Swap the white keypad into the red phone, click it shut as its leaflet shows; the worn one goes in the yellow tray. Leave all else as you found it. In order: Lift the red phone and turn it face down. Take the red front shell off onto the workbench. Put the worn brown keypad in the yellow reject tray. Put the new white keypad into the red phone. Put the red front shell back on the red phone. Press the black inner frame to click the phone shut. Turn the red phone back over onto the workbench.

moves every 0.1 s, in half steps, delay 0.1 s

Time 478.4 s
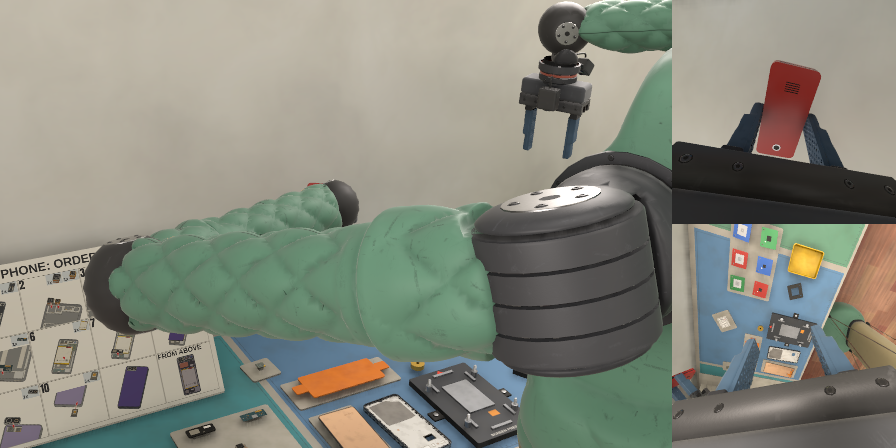C524 R600628616500600500584500446062e722559585 L500667635489541591401495490048e448625473

L527432491541500507500
L528430490540500509500
L530434483540500509500
L532436480541500507500e549582486
L532440476541500507500e554580487
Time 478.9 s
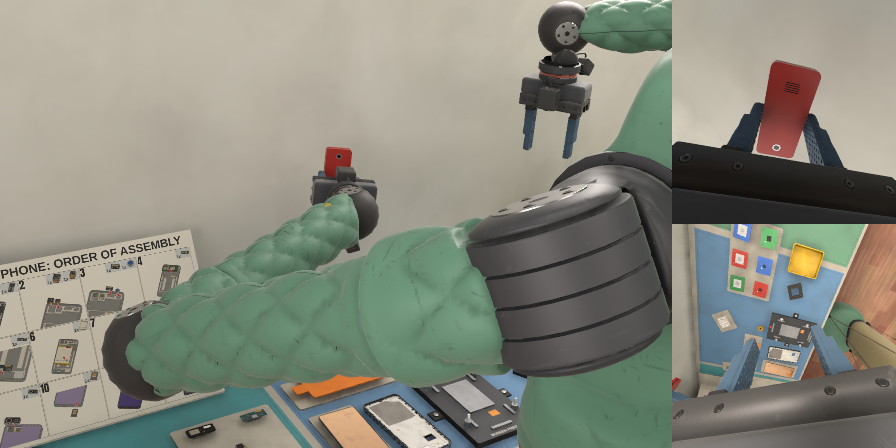C524 R600628616500600500584500446062e722559585 L507650634488509599401492489048e454645467

L533442474540498509500e560580488
L535446468540498509500e564580489
L537450464541500507500e560570491
L535458461541498507500e554556494
L535462456541498507500e546542499
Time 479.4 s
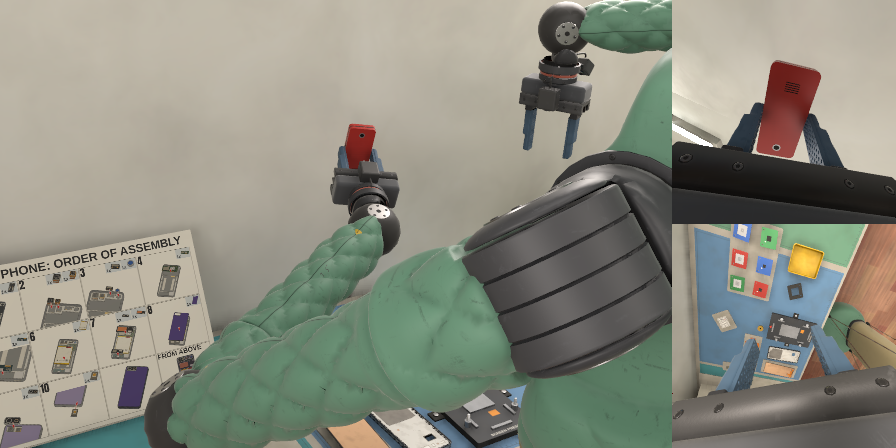C524 R600628616500600500584500446062e722560586 L517634626489469594402489485048e467664462

L537468453540498509500e533526504
L536474452540498509500e521512509
L535480446541498507500e513502513
R497496493 L535486442541498507500
R482496479500492500500 L536496437541498507500
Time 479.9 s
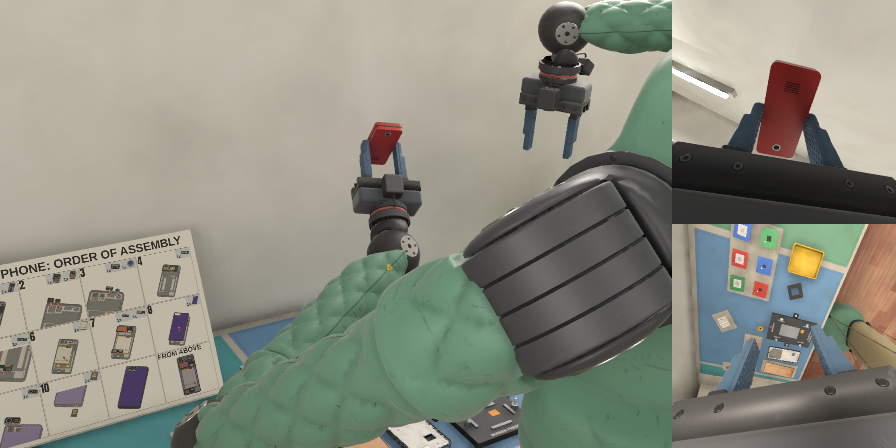C524 R600628616500600500584500446062e722560586 L527626614490436576403489479048e473671460

R464496463501482498500 L532504440539498506500
R452498453501476498500e456654546 L528512442534498506500
R446498451500474500500 L524514449530498505500
R440496445500472500500 L522518447530496505500
R435498439500470500500 L523528441533496504500
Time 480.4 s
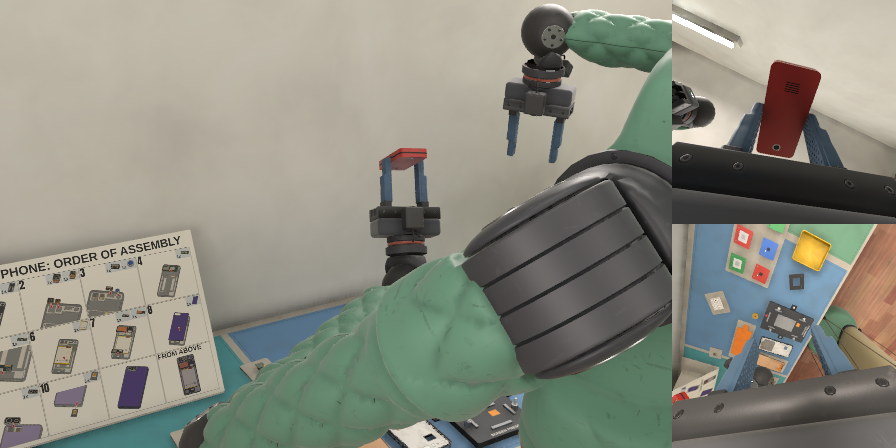C524 R590628607500600500592500461062e714587594 L535628599494414551404491474048e476673460

R428496435500468500500 L522536436534498506500
R419496429500464500500 L522548429539496506500
R417498430500464500500 L519558426540496504500
R417500430500462500500 L517566430537496505500
R418500431500462500500e385542528 L514562438533496504500
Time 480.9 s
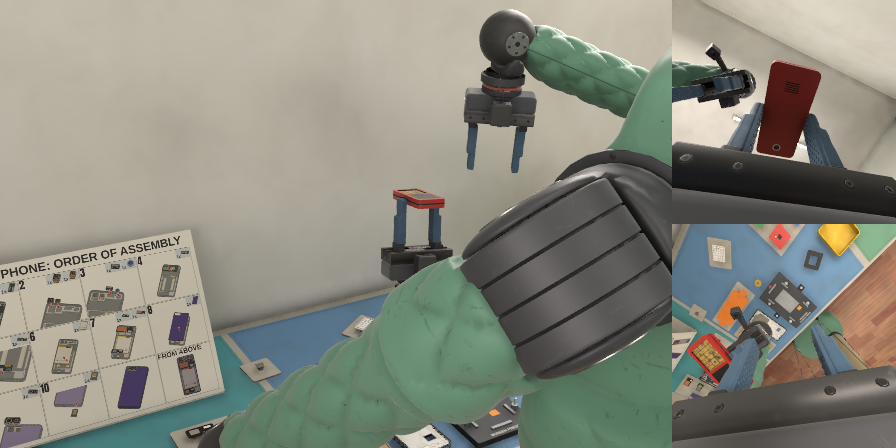C524 R569628590500600500600500492062e684619604 L541640581498402520405496469048e481677460

R418504431500462500500e398500532 L510548452525498502500
R421510438500466500500e417476532 L506532468516498501500
R431524444499468502500e434472524 L504514483509498501500
R447538456499474502500e459474516 L500502493
R474540478499486502500e492474509
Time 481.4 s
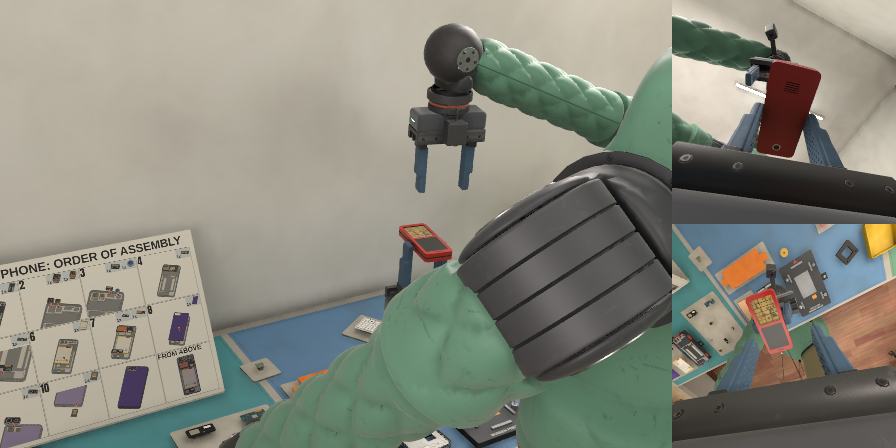C524 R547632573501600500596499527062e657620613 L543652570500400500406500467048e486680461

R494534491e514476504
R504518498e516486501
hold
hold
hold
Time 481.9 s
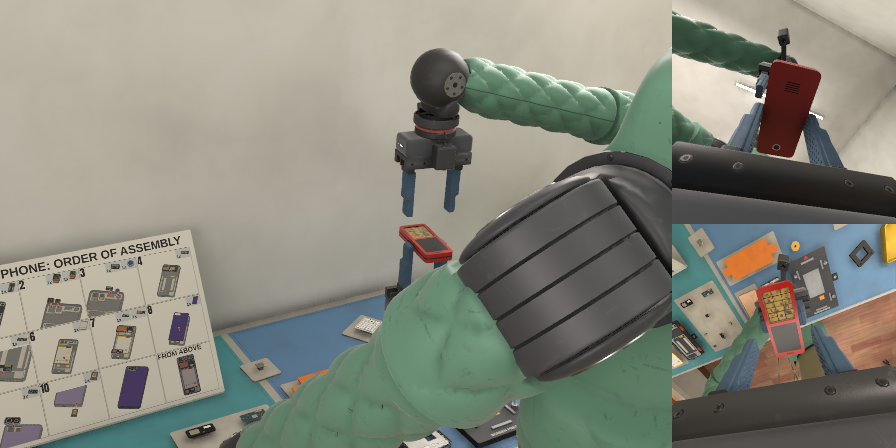C524 R544639571500600500594500533062e656615614 L544652570500400500406500467048e486680461

hold
hold
hold
R500522496e507492500
R500544496e514490500
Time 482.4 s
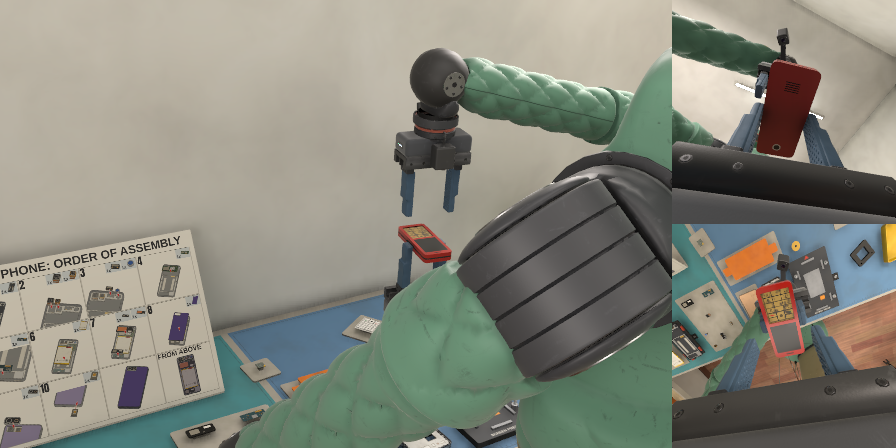C524 R543639571500600500594500533062e656615614 L543652570500400500406500467048e486680461

R499544497e511498498
R498534496e507508497
R499528494
R500518496
R499508497
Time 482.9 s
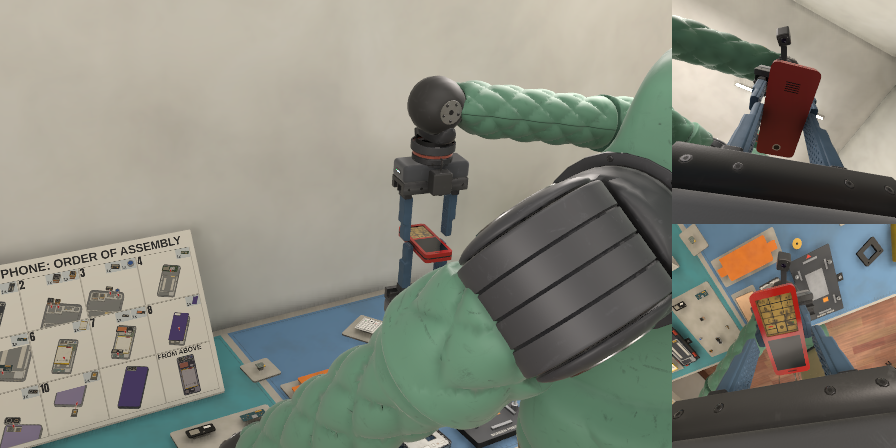C524 R543650571500600500594500533062e659615614 L543653570500400500406500467048e486680461

hold
hold
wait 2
R500496496500500500460
R500496496500500500460
R499496497500500500460
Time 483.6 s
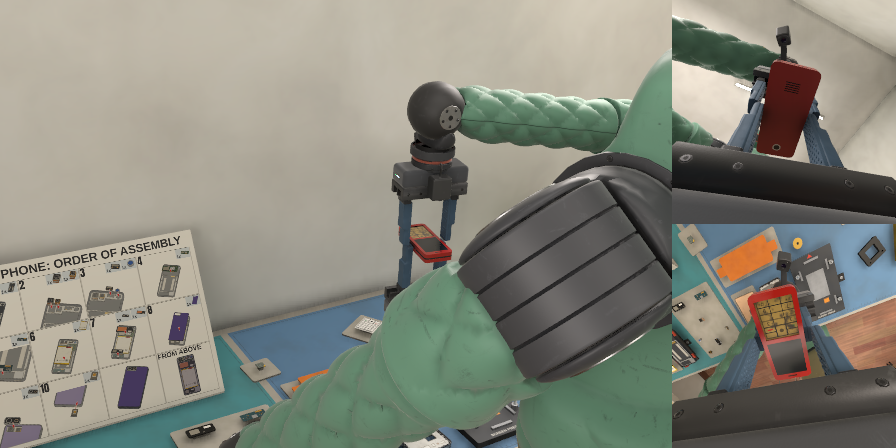C524 R543652571500600500594500533062e659616614 L543652570500400500406500467048e486680461

R501498498501500498460
R501498498503500499490
R501498498502500501490
R501496498500500500490
hold
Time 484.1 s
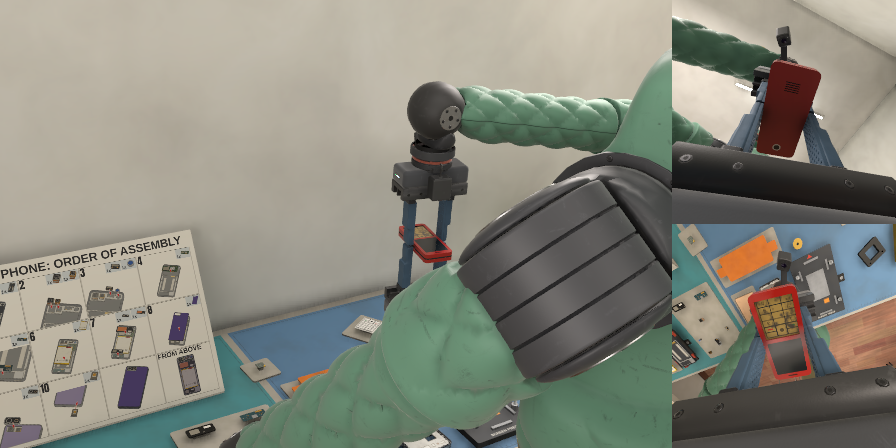C524 R543652571500600500594500533047e659616614 L543653571500400500406500467048e486680461

hold
hold
L500496496
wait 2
R500476496
R500454496
R499442497
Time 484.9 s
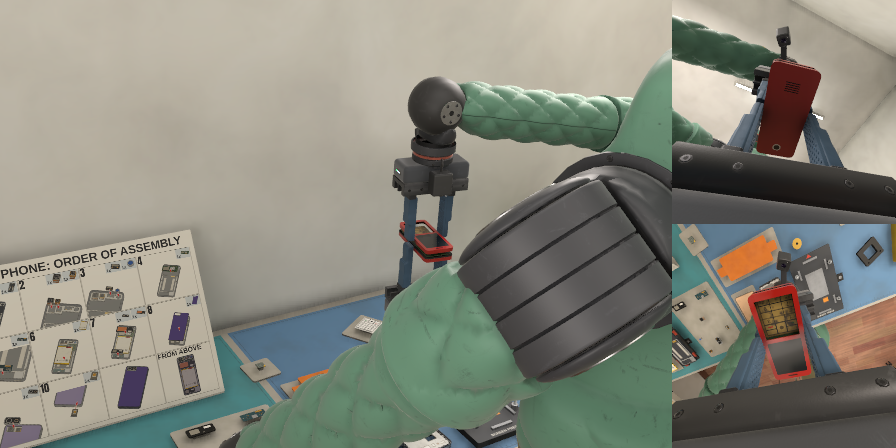C524 R543649571500600500594500533047e659615614 L543652571500400500406500467048e486680461

R498442496
R493442503
R484448514e483478508
R465466537500502500500e476464511
R444490557500504500500e469472511
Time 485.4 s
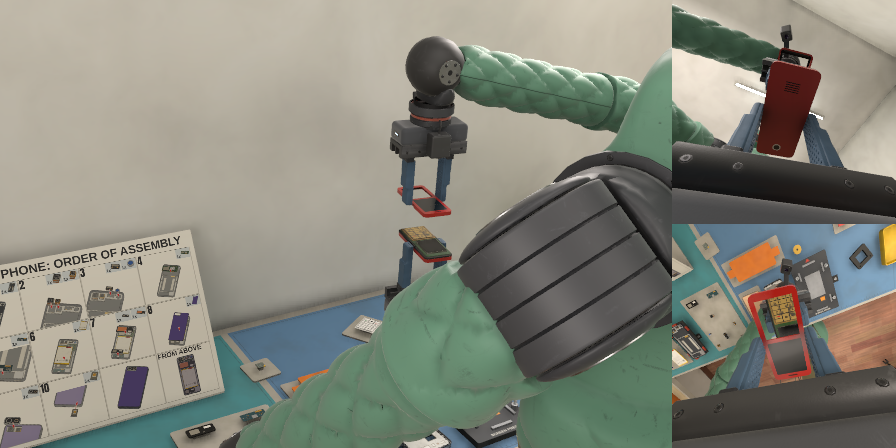C524 R541634574500600500594500533047e655609616 L543652570500400500406500467048e486680461

R434516565500504500500
R434536565502504501500
R441550559503504502500
R445560553502504501500
R448570547502506501500
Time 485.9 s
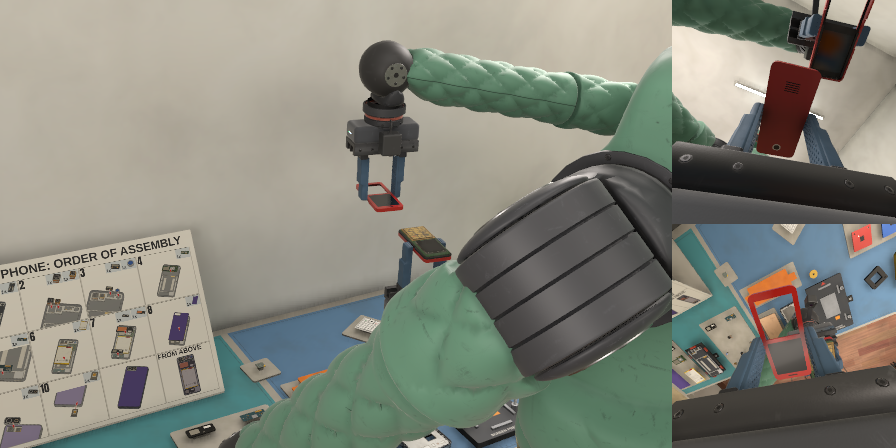C524 R525641590500600500596500529047e645609617 L543653571500400500406500467048e486680461

R449578543
R452582541502504501500
R455586537502504501500
R458588535502504501500
R461590532502504501500e462534490
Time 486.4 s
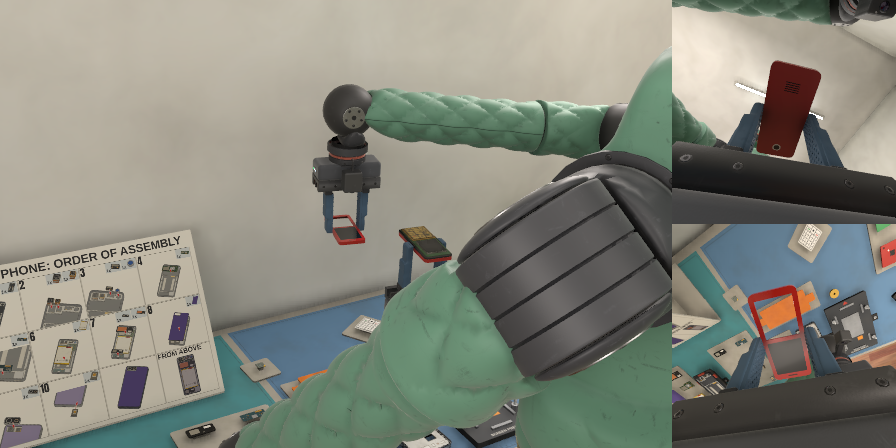C524 R511663603500600500597500525047e636618616 L543652570500400500406500467048e486680461

R463592528502504501500
R466592528502504501500
R467592526502504501500e460558477
R469594523502504501500
R470596521502504501500
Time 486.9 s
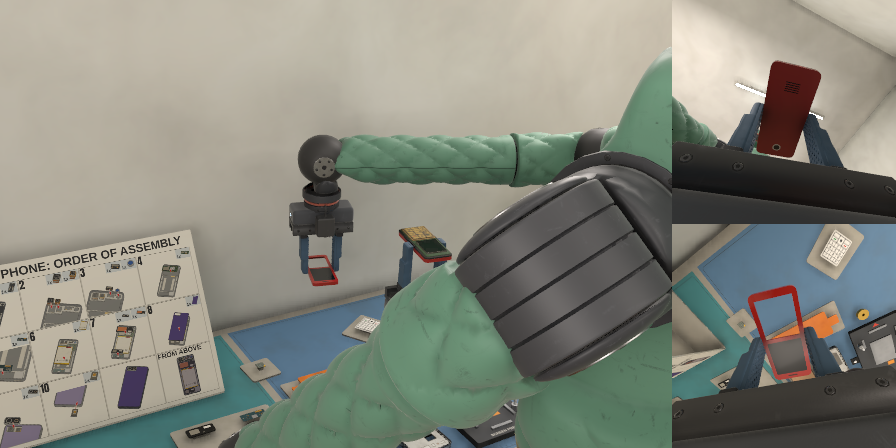C524 R500691613501600499598499521047e627628612 L543652570500400500406500467048e486680461

R470596521502504501500
R472596518502504501500
R472598518502504501500
R475592517502504501500
R480584513
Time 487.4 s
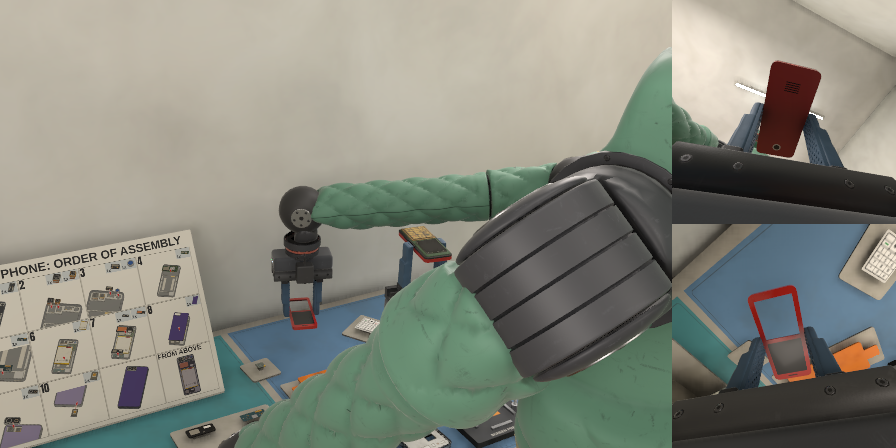C524 R493716619501600499598499518047e617640606 L543652570500400500406500467048e486680461

R488568507502502501500
R497554501
R501534498
R502520497
hold
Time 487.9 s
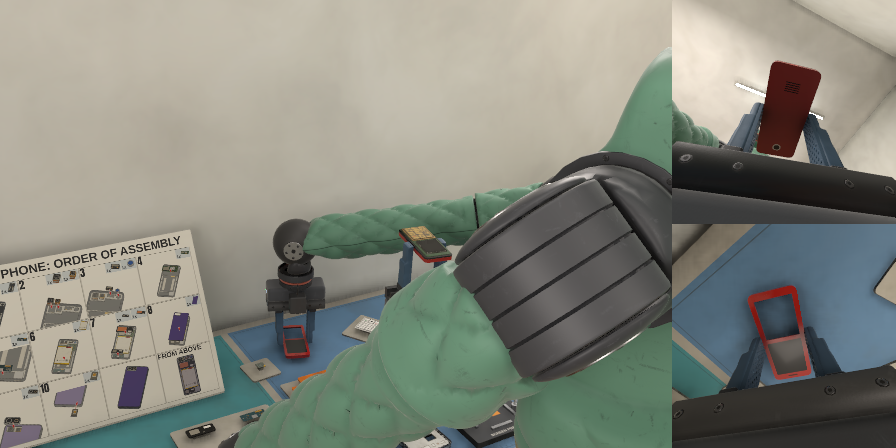C524 R490734622500600500599500516047e611647601 L543652570500400500406500467048e486680461

R499500497
hold
hold
R500496496500500500511
hold
hold
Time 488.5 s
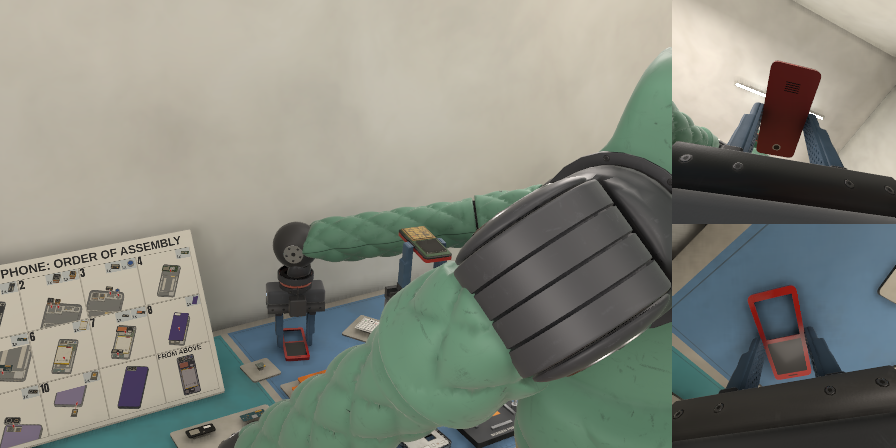C524 R490735622500600500599500516047e611647601 L543652570500400500406500467048e486680461

hold
hold
hold
R499474497
R502450497e496480509
R510436492
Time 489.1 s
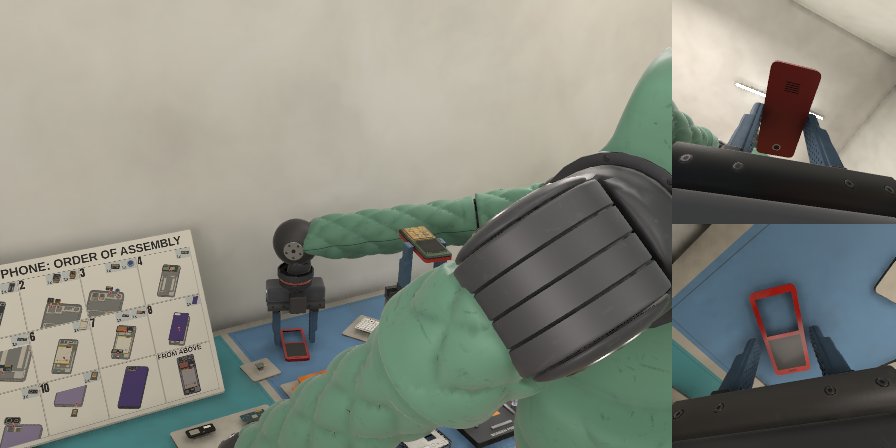C524 R489732621500600500599500516058e611647601 L543652571500400500406500467048e486680461

R518428483500498500500
R527416472500496500500
R536406471500496500500
R538402467500496500500
R539402466498496499500
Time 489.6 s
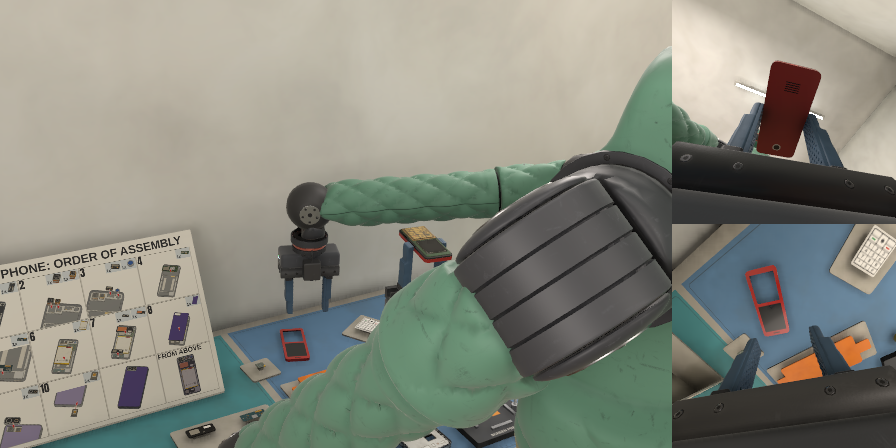C524 R496710616499600501598500519058e621638607 L543652570500400500406500467048e486680461

R540400464498496499500
R540400464498494499500
R541402462e528462516
R541402462500496500500
R541402462500496500500
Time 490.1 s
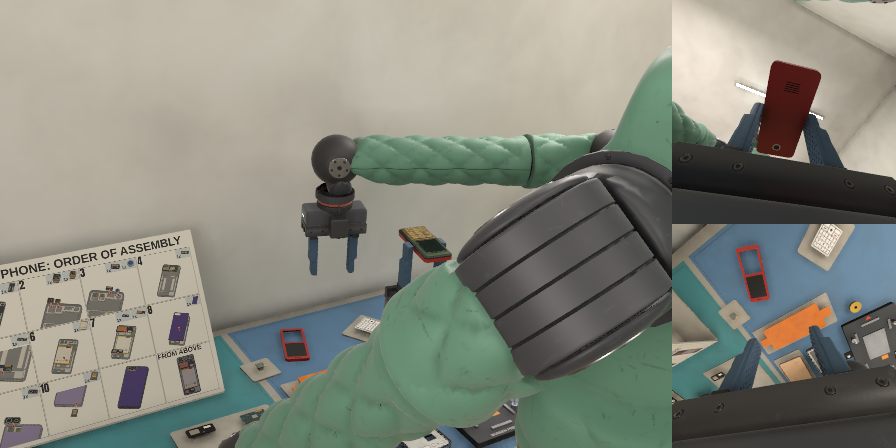C524 R508684607499600500597501523058e633628612 L543652571500400500406500467048e486680461

R543404459498494499500
R542404460
R543404459499496497500
R545406455499494497500
R546410454
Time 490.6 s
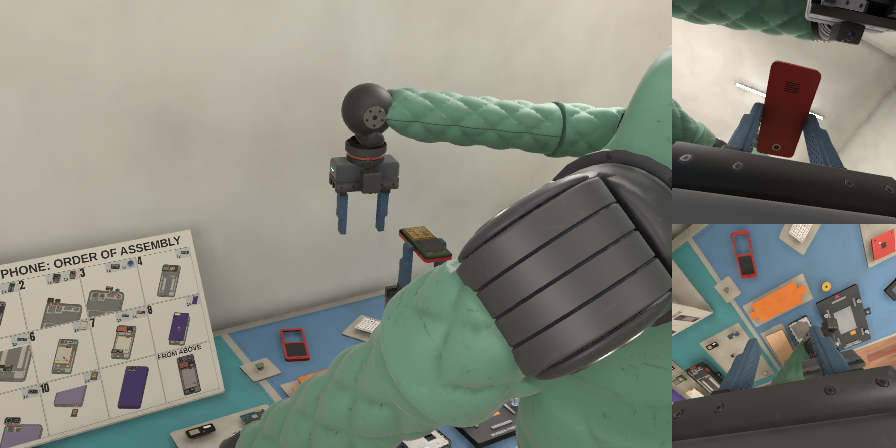C524 R520658596500600501596500527058e642618615 L543652570500400500406500467048e486680461

R550412451498496499500
R554412449498494499500
R559422445
R561438442500496500500e532470502
R552478448
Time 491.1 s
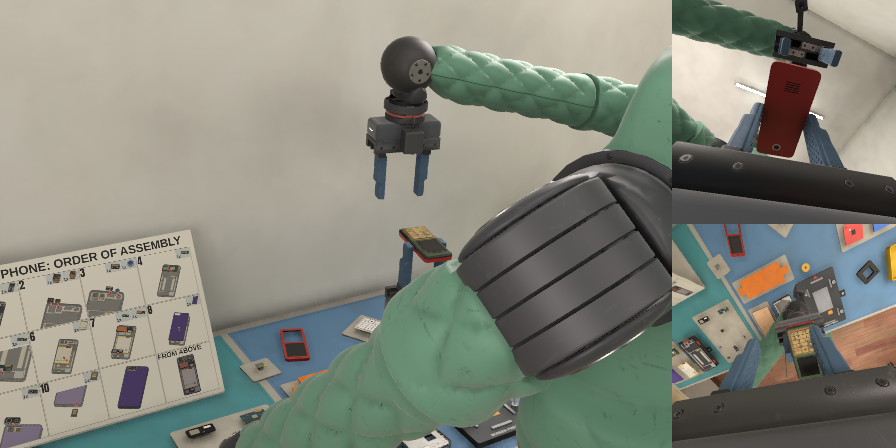C524 R534637583500600500595500531058e651610616 L543652570500400500406500467048e486680461

R537518462498498499500
R519538479
R505536492
R500522496
hold
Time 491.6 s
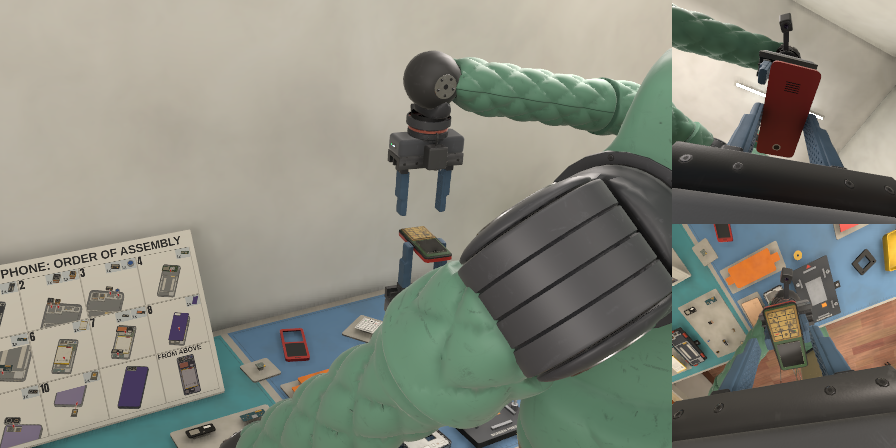C524 R541642577500600500595500533058e658609615 L543652571500400500406500467048e486680461

hold
hold
hold
hold
hold
R498514499500500500492
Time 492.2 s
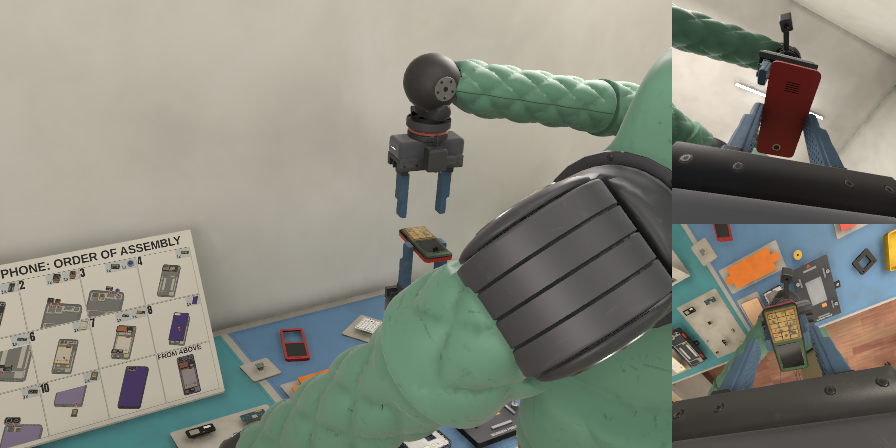C524 R541642577500600500595500533058e658610615 L543652570500400500406500467048e486680461

R498532499
R501532498
R501524498
R500518496
R500514496
